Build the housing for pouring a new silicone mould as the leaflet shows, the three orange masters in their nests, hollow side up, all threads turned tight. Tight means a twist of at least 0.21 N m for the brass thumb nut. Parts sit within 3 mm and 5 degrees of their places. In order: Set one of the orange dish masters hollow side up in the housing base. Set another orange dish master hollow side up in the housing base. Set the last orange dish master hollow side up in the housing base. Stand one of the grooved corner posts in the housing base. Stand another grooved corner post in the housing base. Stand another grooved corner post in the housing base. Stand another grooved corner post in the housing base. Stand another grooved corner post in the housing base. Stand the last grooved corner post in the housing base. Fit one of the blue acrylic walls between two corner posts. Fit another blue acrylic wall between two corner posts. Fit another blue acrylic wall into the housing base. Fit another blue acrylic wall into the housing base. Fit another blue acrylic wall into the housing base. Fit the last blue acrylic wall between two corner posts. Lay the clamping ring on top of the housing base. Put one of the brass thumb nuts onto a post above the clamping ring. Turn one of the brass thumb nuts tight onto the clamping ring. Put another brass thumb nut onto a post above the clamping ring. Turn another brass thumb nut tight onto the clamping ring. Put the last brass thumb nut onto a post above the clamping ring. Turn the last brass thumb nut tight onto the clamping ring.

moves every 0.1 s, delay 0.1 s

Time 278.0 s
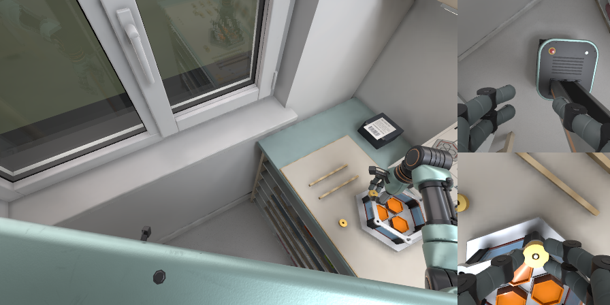C559 R625681316500600499559501581018t500482645i512518646m488517646e600615242 L441680262500600500599500484038t500528646i512473647m488473647e428601186

R499498501501558500500
R499498501501557499500
R499498501500558499500
R499498500500557500500
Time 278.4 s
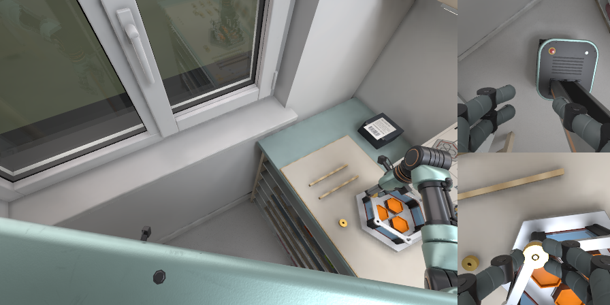C559 R625681317500600500598500521017t500482645i512516645m488517647e600616242 L441680262500600500599500484038t500528646i512473647m488473647e428601186

R500498500500558500500
R500498499500557500500i500493498m500487495
R500498499500555500500
R499498499500543500500
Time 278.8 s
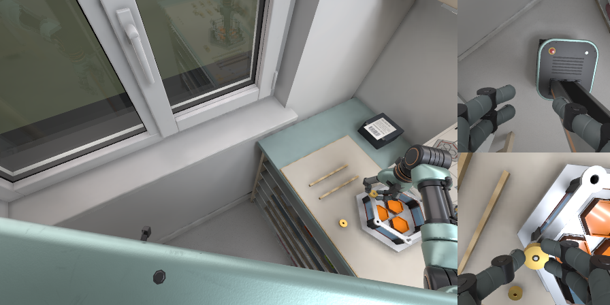C559 R625681317500600500576500435017t500483645i512515645m488518647e600615242 L441680262500600500599500484038t500528646i512473647m488473647e428601186

R498499498500484500500
hold
hold
hold
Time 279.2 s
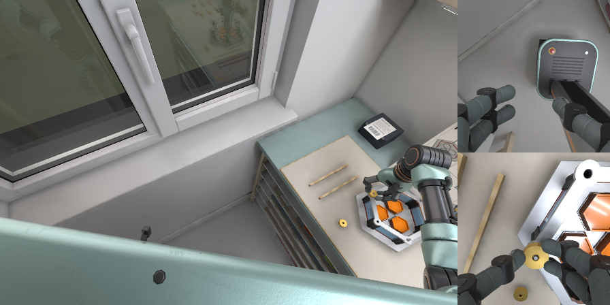C559 R625681317500600500584500446017t500483645i512516646m488517646e600615242 L441680262500600500599500484038t500528646i512473647m488473647e428601186

hold
R500498499500508500500t500516494i500490497m500485495
R500498499500515500500t500518492i500489496m500484494
R500499499500518500500i500489496m500483494
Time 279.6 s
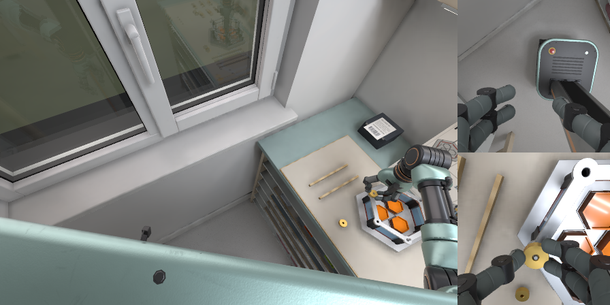C559 R625681317500600500578500437016t500483645i512515646m488517646e600615242 L441680262500600500599500484038t500528646i512473647m488473647e428601186

R500499499500519500500t500519492m500483493
R500498499500519500500
R499498499500518499500
R499498498500514499500
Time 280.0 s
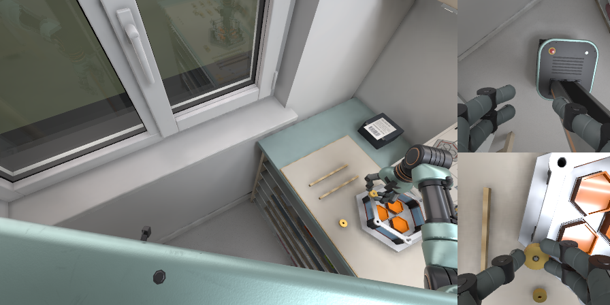C559 R625681317500600500559500419016t500483645i512515645m488518647e600615242 L441680262500600500599500484038t500528646i512473647m488473647e428601186

R499499499500494500500
R499499499500489501500
hold
hold
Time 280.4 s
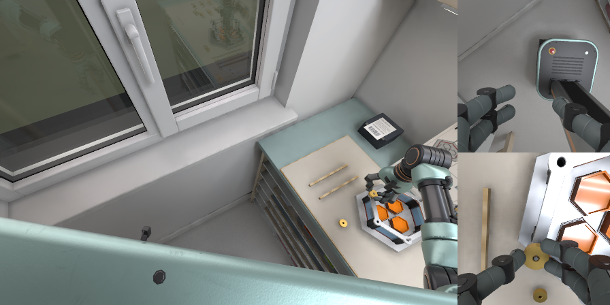C559 R625681318500600500563500422016t500483645i512515645m488518646e600615243 L441680262500600500599500484038t500528646i512473647m488473647e428601186

hold
Rt500510496i500495498m500491497
Rt500499500i500499500m500499500
Rt500498500i500501500m500501500
Rt500497500i500503500m500503500
Rt500497500i500504500m500504500
Rt500493500i500509500m500508500
Rt500493500i500510501
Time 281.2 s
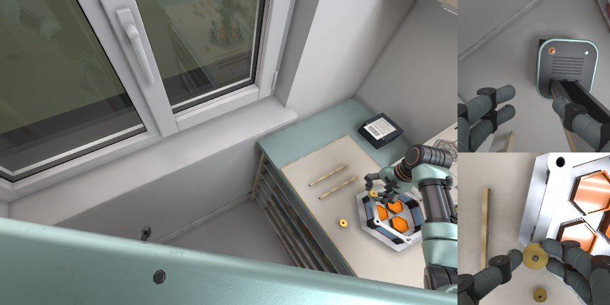C559 R625681317499600500563500422024t500479645i512518646m488521647e600615243 L441680262500600500599500484038t500528646i512473647m488473647e428601186

R499498499i500507501m500504500
hold
hold
hold
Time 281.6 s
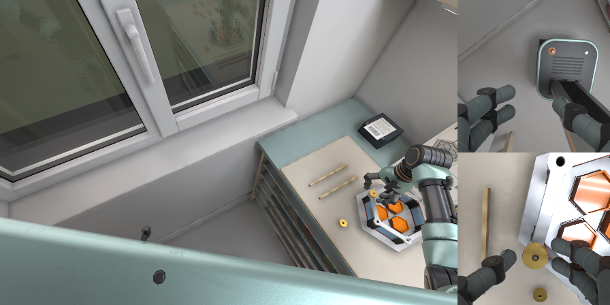C559 R625681317499600500563500422036t500473645i512526647m488526647e600615243 L441680262500600500599500484038t500528646i512473647m488473647e428601186

hold
R499492500
R499481499500499500500
R496477496500493500500
R490481490500482500500
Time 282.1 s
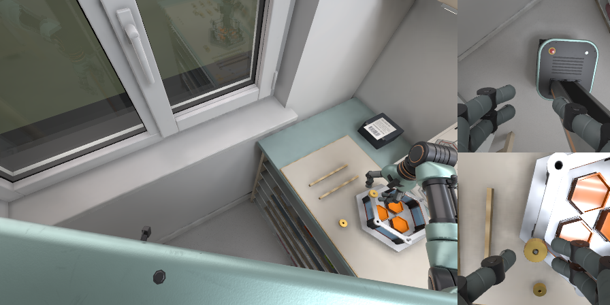C559 R625675317500600500566500425036t500473645i512526647m488526647e602614241 L441680262500600500599500484038t500528646i512473647m488473647e428601186

R483488485500471500500
R479493482500464500500
R477497480500460500500
R477499480500459500500
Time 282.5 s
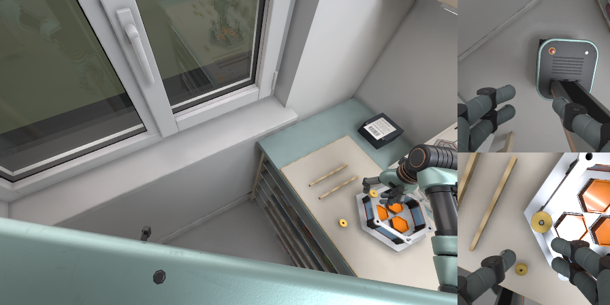C559 R617672310500600500594500465036t500473645i512526647m488526647e603615232 L441680262500600500599500484038t500528646i512473647m488473647e428601186

R477499480500460500500
R477500480500459500500
R478500481500460500500
R480501482500463500500
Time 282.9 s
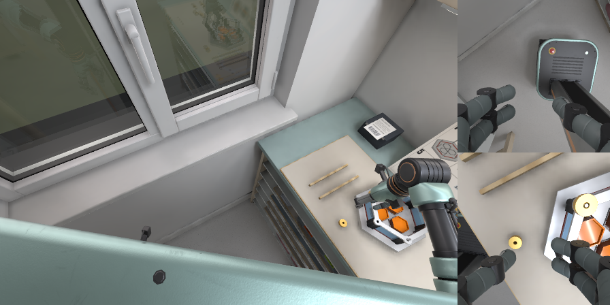C559 R608672302501600500597499523036t500473645i512526647m488526647e601616223 L441680262500600500599500484038t500528646i512473647m488473647e428601186

R482507484500468500500
R485517487499473500500
R488527491499480501500
R492537494500487501500
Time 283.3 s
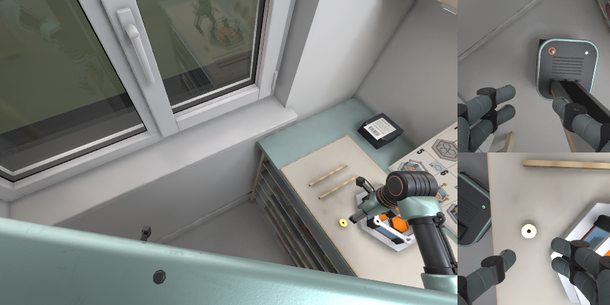C559 R601679297500600500581500559036t500473645i512526647m488526647e596619218 L441680262500600500599500484038t500528646i512473647m488473647e428601186

R496537497500494500500
R499530499
R500518500
R500507500501500500500
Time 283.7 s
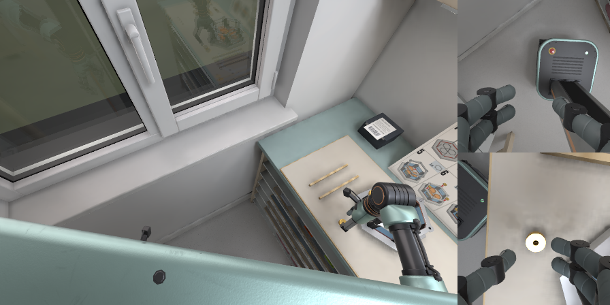C559 R601692296500600499577500564036t500473645i512526647m488526647e589622218 L441680262500600500599500484038t500528646i512473647m488473647e428601186

hold
hold
hold
R500505500500505500500
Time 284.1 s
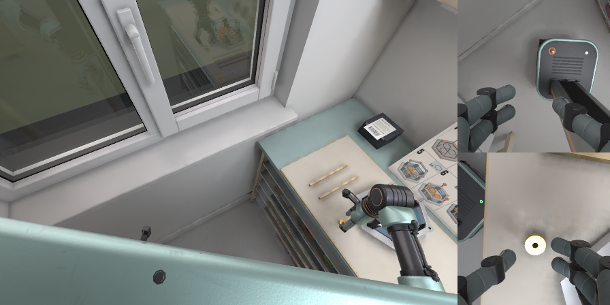C559 R601692296500600500577500564036t500473645i512526647m488526647e589622218 L441680262500600500599500484038t500528646i512473647m488473647e428601186

R500512500500509500500
R500517500500507500500
R500516500500503500500
R499510500
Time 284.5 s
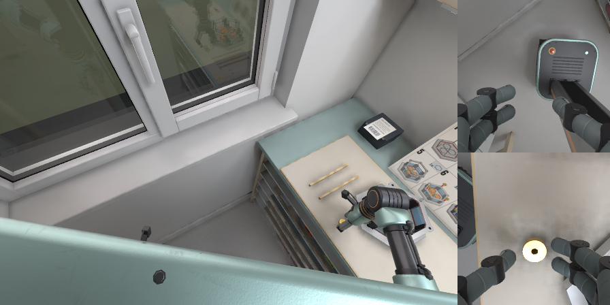C559 R601699296500600500583500556036t500473645i512526647m488526647e587623220 L441680262500600500599500484038t500528646i512473647m488473647e428601186

R499503500
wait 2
Rt500504500i500495500m500494500
hold
Ri500495500
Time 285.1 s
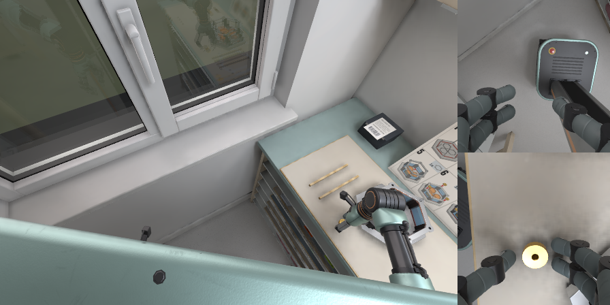C559 R601699296500600500583500556033t500474645i512524647m488524647e586623220 L441680262500600500599500484038t500528646i512473647m488473647e428601186

Rt500504501i500495500m500494500
Rt500504501i500495500m500494500
Rt500504500i500495500m500494500
Rt500506500i500495500m500494500
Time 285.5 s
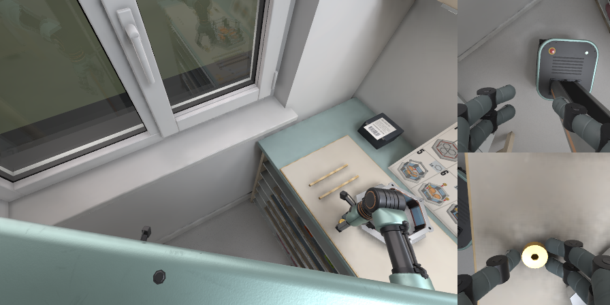C559 R601699296500600500583500556022t500479646i512519647m488518647e586623220 L441680262500600500599500484038t500528646i512473647m488473647e428601186

Rt500501499i500495500m500499499
Ri500498500
Rt500506498i500497499m500494498
Rt500511496i500495497m500491497
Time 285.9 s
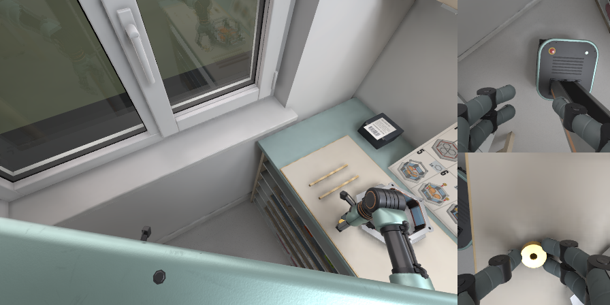C559 R601699296500600500583500556021t500479646i512516647m488517647e587623220 L441680262500600500599500484038t500528646i512473647m488473647e428601186

hold
R499492500t500509497i500494498
R499478500i500494498
R500462500
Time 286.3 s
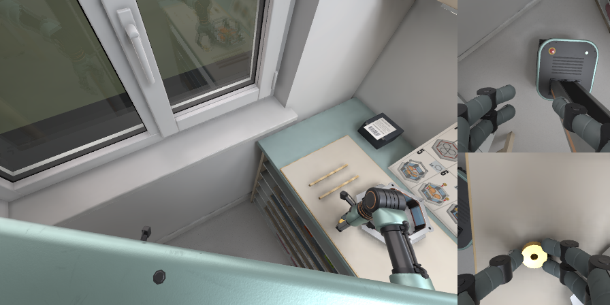C559 R601697296500600500583500556018t500481645i512516646m488516647e588623219 L441680262500600500599500484038t500528646i512473647m488473647e428601186

R499449499
R503448500500495500500t500510497i500492498m500491498
R509457502500486500500t500511496i500492497m500490497
R517471505499476500500t500512496i500491497
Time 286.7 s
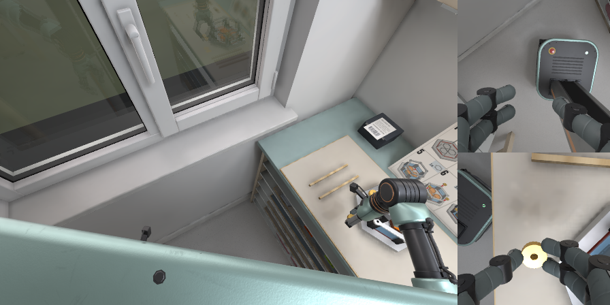C559 R602678296500600501580499561018t500481645i512516646m488516647e599617217 L441680262500600500599500484038t500528646i512473647m488473647e428601186

R524484507499466500500m500490496
R528494507500461500500
R529498507500459500500
R529499507500458500500
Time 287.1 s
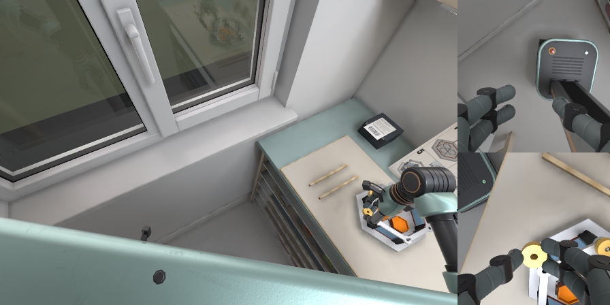C559 R612672298500600500541500591017t500481645i512515646m488515647e607611220 L441680262500600500599500484038t500528646i512473647m488473647e428601186

R529499507500458500500
R529499507500459499500
R529499507500458499500
R528499508500458500500
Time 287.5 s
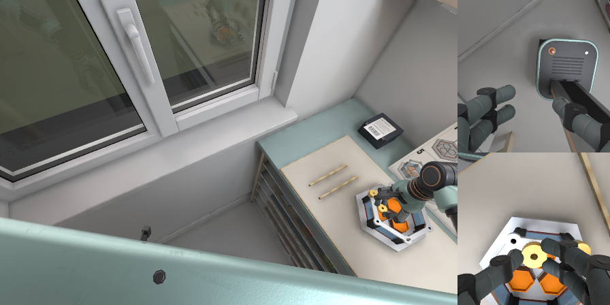C559 R623672301500600500489500599017t500481645i512515646m488515647e611608223 L441680262500600500599500484038t500528646i512473647m488473647e428601186

R528499508500457500500
R528498507500458499500
R529498506500458499500
R529498507500458499500
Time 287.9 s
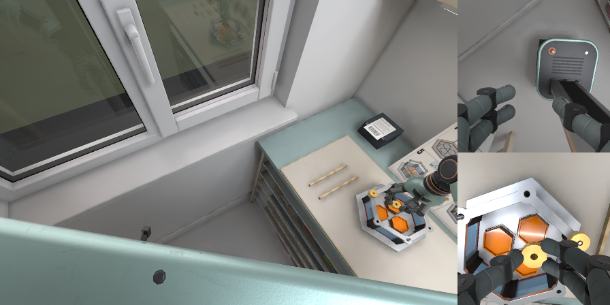C559 R637672305500600500429500570017t500481645i512515646m488515647e614605230 L441680262500600500599500484038t500528646i512473647m488473647e428601186

R529499507500457500500
R528499507500457500500
R528498507500457499500
R528498507500458499500
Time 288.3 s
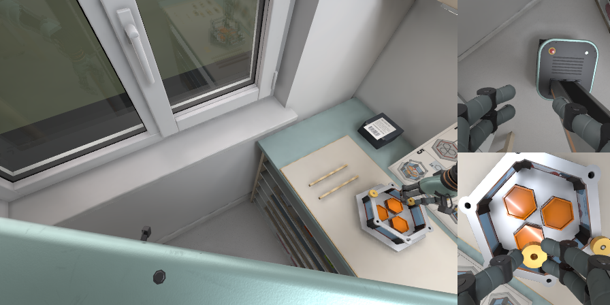C559 R650672308500600500401500516017t500481645i512515646m488515647e615603238 L441680262500600500599500484038t500528646i512473647m488473647e428601186

R528499507500459499500
R527500507500460499500
R522501505500466499500
R517504504500474499500
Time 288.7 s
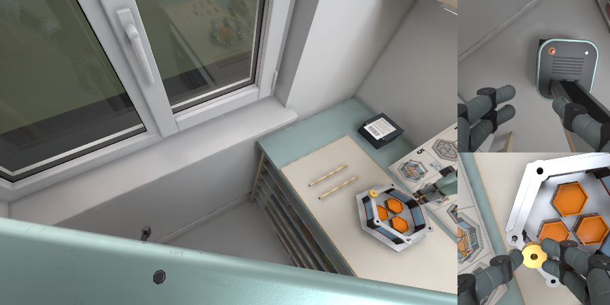C559 R662672311500600500409500459017t500481645i512515646m488515647e615600248 L441680262500600500599500484038t500528646i512473647m488473647e428601186

R511508502500482500500
R505508501500490500500
hold
hold
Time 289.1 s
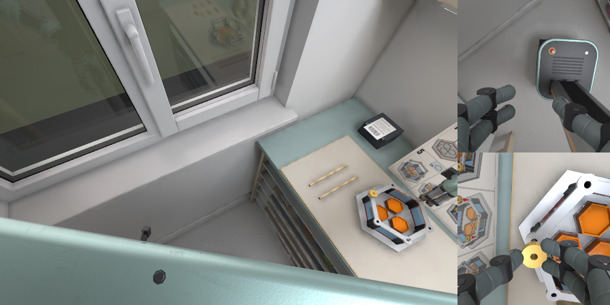C559 R666676312500600500420500440017t500481645i512515646m488515647e614598254 L441680262500600500599500484038t500528646i512473647m488473647e428601186

R498498499500500499500
hold
hold
R499498499
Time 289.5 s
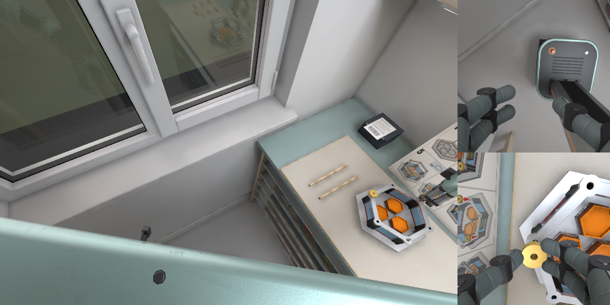C559 R666676312501600500420500440017t500481645i512515646m488515647e614599254 L441680262500600500599500484038t500528646i512473647m488473647e428601186

R499499498
R499500497501500501500
R499501498
R499502498
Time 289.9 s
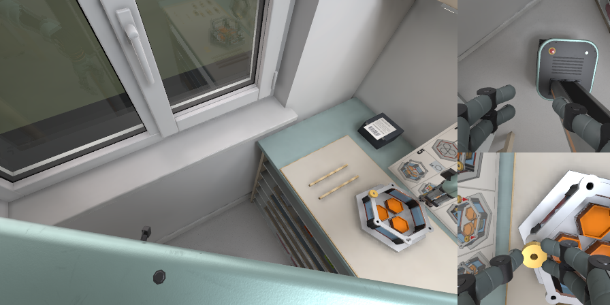C559 R666676311500600501420500440017t500481645i512515646m488515647e615599253 L441680262500600500599500484038t500528646i512473647m488473647e428601186

R499503499
R499503499
R499503500
R499503500
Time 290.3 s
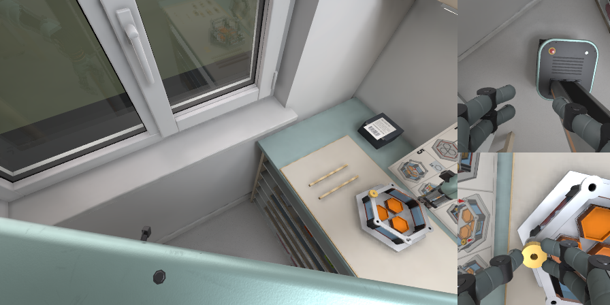C559 R666678311500600501420500440017t500481645i512515646m488515647e614598255 L441680262500600500599500484038t500528646i512473647m488473647e428601186

R499503499
R499503499
R499502499
R499501499
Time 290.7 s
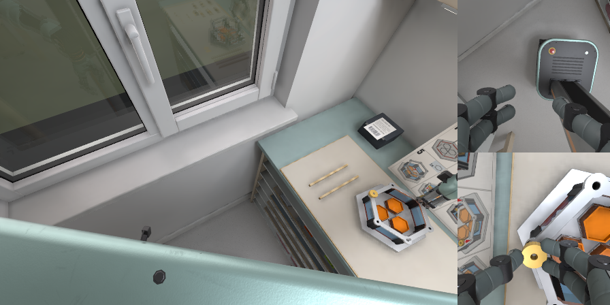C559 R666680311500600501420500440017t500481645i512515646m488515647e614598256 L441680262500600500599500484038t500528646i512473647m488473647e428601186

R499500499
hold
hold
R500500498500507500500
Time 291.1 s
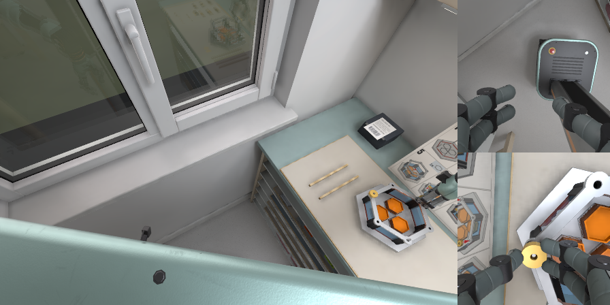C559 R666680311500600501420500440017t500481645i512515646m488515647e614598256 L441680262500600500599500484038t500528646i512473647m488473647e428601186

R500500498500518500500
R500499498500534499500
R500499498499548499500
R500499498500554500500
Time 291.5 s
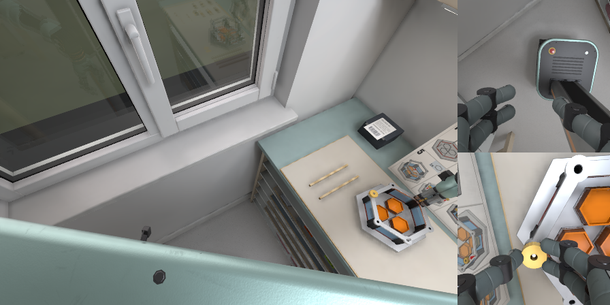C559 R666680311500600500402500480017t500481645i512515646m488515647e614599256 L441680262500600500599500484038t500528646i512473647m488473647e428601186

R500499498500557500500
R500499497500557500500
R500499497500557500500
R500499497500557500500t500510496m500491497
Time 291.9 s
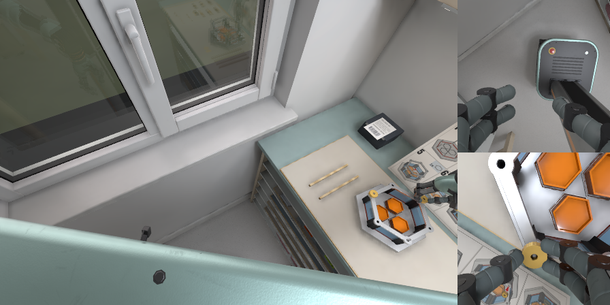C559 R666680311500600500419500558017t500481645i512515646m488516647e614598256 L441680262500600500599500484038t500528646i512473647m488473647e428601186

R499499497500557500500
R499499497500557500500
R499499497500555500500
R499499497500557500500
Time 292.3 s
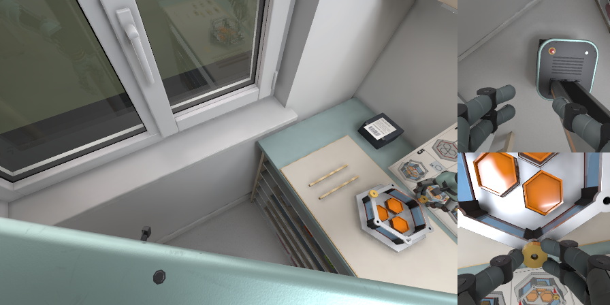C559 R666680311500600500486500599017t500481645i512515646m488516647e614599255 L441680262500600500599500484038t500528646i512473647m488473647e428601186

R499499497500558500500
R498499497500556500500
R498499498500556500500
R498499498500557500500
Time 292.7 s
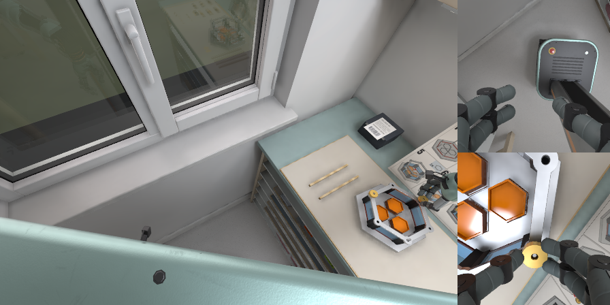C559 R666680311500600500565499576017t500481645i512516646m488516647e614599255 L441680262500600500599500484038t500528646i512473647m488473647e428601186

R498499498500556500500
R498499498500556500500
R499499499500557500500
R499499499500557500500
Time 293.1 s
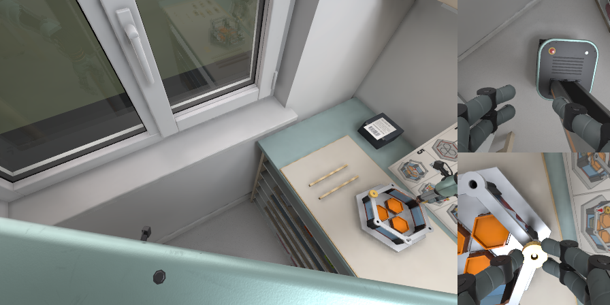C559 R666680311501600500599499516017t500481645i512516646m488516647e613599255 L441680262500600500599500484038t500528646i512473647m488473647e428601186

R499499499500557500500
R499499499500557500500t500507498i500494498m500494498
R499499499500557500500t500508498
R499499499500557500500t500509497i500493497m500493498
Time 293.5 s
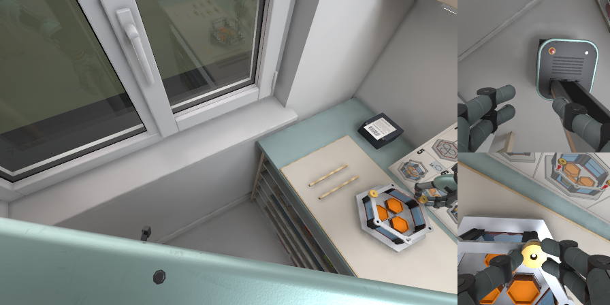C559 R666680311500600499571499430018t500480645i512515646m488515647e613599256 L441680262500600500599500484038t500528646i512473647m488473647e428601186

R499499499501556500500t500511496i500492497m500492497
R499499499501556500500
R500499499500557500500t500508497i500495498m500494498
R500499499500557500500
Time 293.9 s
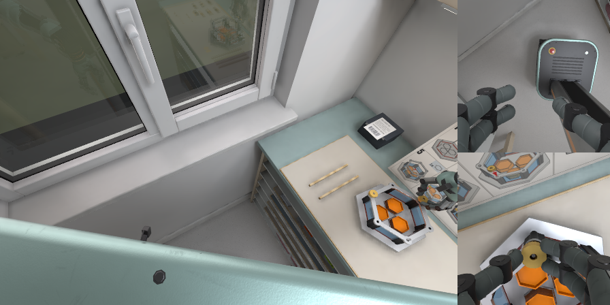C559 R666680311500600500498500400017t500480645i512515646m488515647e613598257 L441680262500600500599500484038t500528646i512473647m488473647e428601186

R500499499500552499500i500494498
R500499499500534499500t500509497
Rt500510497m500493498
Rt500511497i500493498m500492498
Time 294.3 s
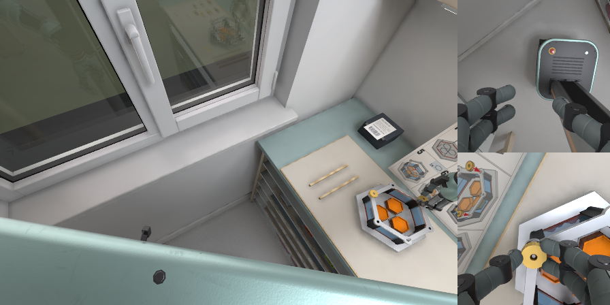C559 R666680311501600500450500414018t500480645i512515646m488515647e614598256 L441680262500600500599500484038t500528646i512473647m488473647e428601186

R500499499500500500500t500511496i500492497m500492497
Rm500491497
Rt500508497i500494498m500493498
R500498499500498500500t500503499i500498499m500498499
R500497499500497500500t500499500i500501500m500501500
R500496499500493500500t500498500i500502500m500502500
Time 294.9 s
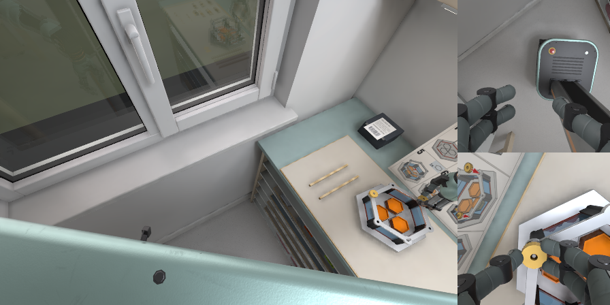C559 R666680311500600500451500413018t500480645i512516646m488516647e614598257 L441680262500600500599500484038t500528646i512473647m488473647e428601186

R500495499500485500500t500497500i500503500m500503500
R499495499500468500500t500496500i500504500m500504500
R498496499500453500500t500495500i500507500m500508499
R498498499500445500500t500497500m500506499
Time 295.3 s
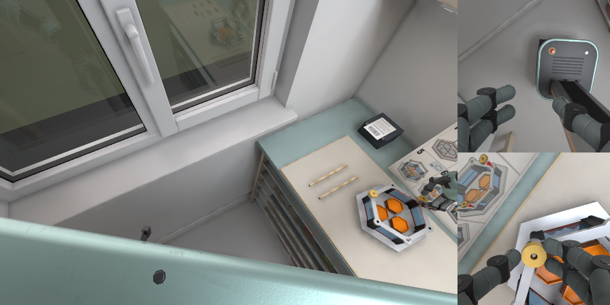C559 R666679311500600499482500402026t500476646i512519646m488520647e614598256 L441680262500600500599500484038t500528646i512473647m488473647e428601186

R498499499500444500500m500504500
R498499500500443500500m500501500
R498499499500443500500
R498499499500443500500
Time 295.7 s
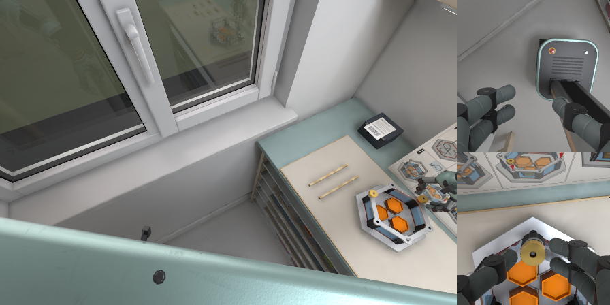C559 R666679311501600500559499419033t500474646i512524646m488525647e614599255 L441680262500600500599500484038t500528646i512473647m488473647e428601186

R498498498500443500500
R499498499500443500500
R499499498500443500500
R499499499500442500500
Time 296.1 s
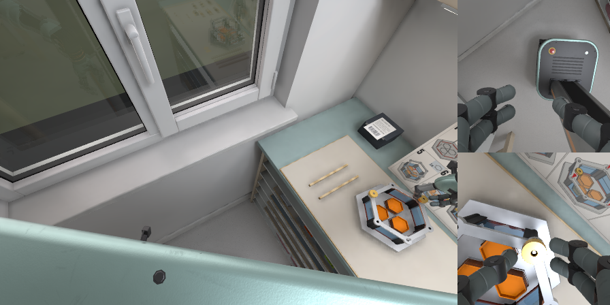C559 R666679311501600500599499488033t500474646i512524646m488525647e614599255 L441680262500600500599500484038t500528646i512473647m488473647e428601186

R499499499499443500500
R499498499499442500500
R499498499500443500500
R500498498500444500500
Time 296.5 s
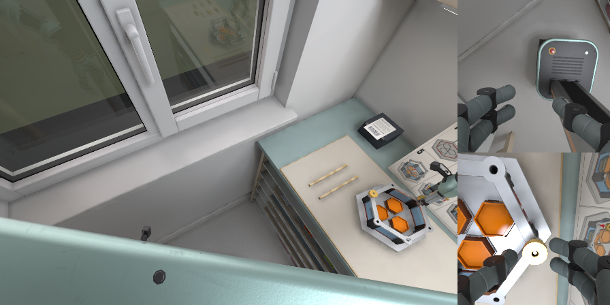C559 R666679311501600499576500565033t500474646i512524646m488525647e614599254 L441680262500600500599500484038t500528646i512473647m488473647e428601186

R500499499500443500500
R499499499500444500500
R499499500500443500500
R499498499499442500500
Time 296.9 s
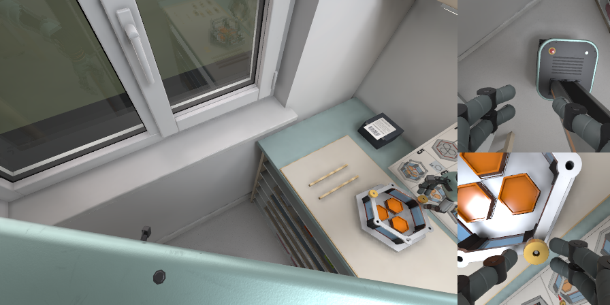C559 R666679311501600500503500600033t500474646i512524646m488525647e614599254 L441680262500600500599500484038t500528646i512473647m488473647e428601186

R499498500499443500500
R499499500500443500500
R500499500500443500500
R500499499500444500500
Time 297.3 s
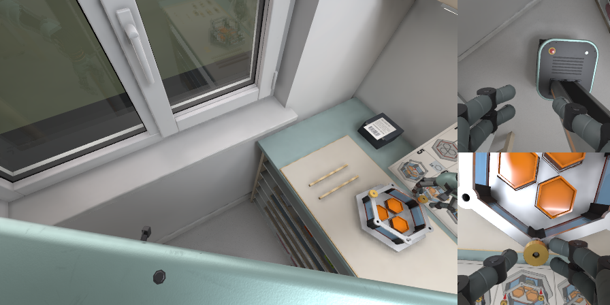C559 R666679311500600500429500570033t500474646i512524646m488525647e614599255 L441680262500600500599500484038t500528646i512473647m488473647e428601186

R499498500500443500500
R499499500500444500500
R499500500500443500500
R499502500500444500500
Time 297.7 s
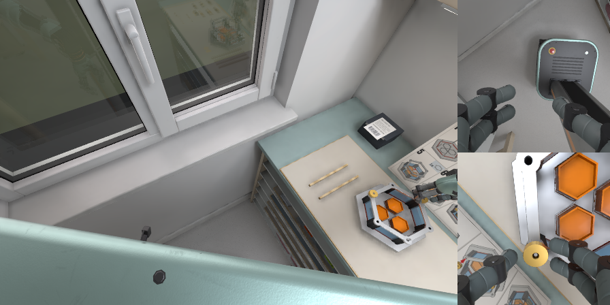C559 R667679311500600500400500505033t500474646i512524646m488525647e614598256 L441680262500600500599500484038t500528646i512473647m488473647e428601186

R499502500500447500500
R499501500500466499500
R499500499500487499500
R498499499
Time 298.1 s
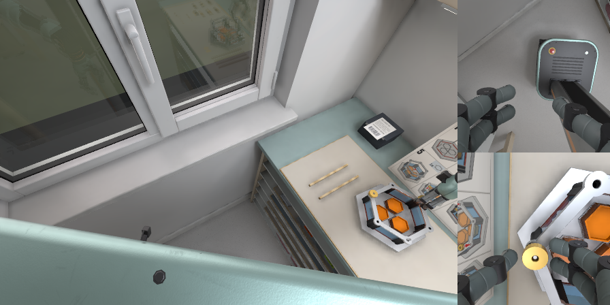C559 R667681311500600500421500439033t500474646i512524646m488525647e613598257 L441680262500600500599500484038t500528646i512473647m488473647e428601186

hold
hold
R499498499t500505500i500497500m500496500
R499498499500501500500i500496500m500495500
R499498499500503500500t500505500m500495500
